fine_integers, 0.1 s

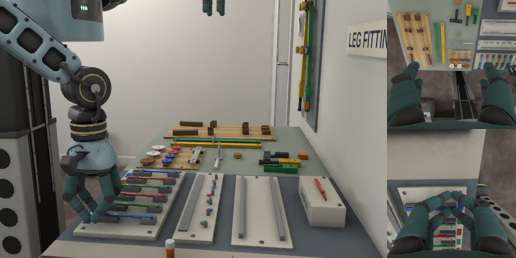R 260 -379 29, 0 0 -100, -100 1 0, 0, tips 19 -7 131, 19 7 131, -19 8 130, -19 -8 131. L 434 124 409, 0 0 -100, 0 -100 0, 112, tips 19 66 131, 19 -66 131, -19 -66 131, -19 66 131. Base. Camera 515 -957 316, -13 97 -23, 99 13 -1
26014,-37931,2928,-22070,22349,14,0,1867,-670,13074,1857,678,13081,-1857,774,13043,-1857,-753,13102,43407,12446,40899,-31397,-4,24,11170,1857,6611,13104,1857,-6609,13104,-1857,-6610,13103,-1857,6614,13101,0,0,0

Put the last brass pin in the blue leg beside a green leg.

26183,-37897,2957,-22071,22343,11,0,1867,-532,13015,1857,454,13002,-1857,518,12993,-1857,-522,13010,43408,12457,40896,-31394,-3,15,11170,1857,6611,13104,1857,-6609,13104,-1857,-6610,13103,-1857,6614,13101,-10,-1,2
